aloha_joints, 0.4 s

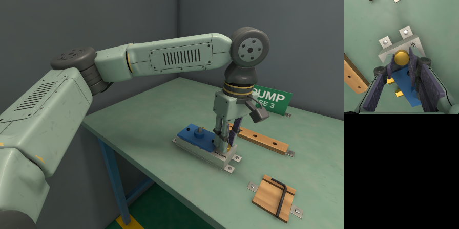R joints -18 98 79 108 79 98 56, 597 -281 65, 0 0 -100, -53 85 0, 25. Torso joints 618. Camera 221 -183 373, 85 12 -52, 13 -99 -1
[-0.307, 1.705, 1.370, 1.890, 1.379, 1.718, 0.977, 0.21, 0.618]

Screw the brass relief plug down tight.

[-0.312, 1.730, 1.388, 1.890, 1.362, 1.693, 1.197, 0.34, 0.618]
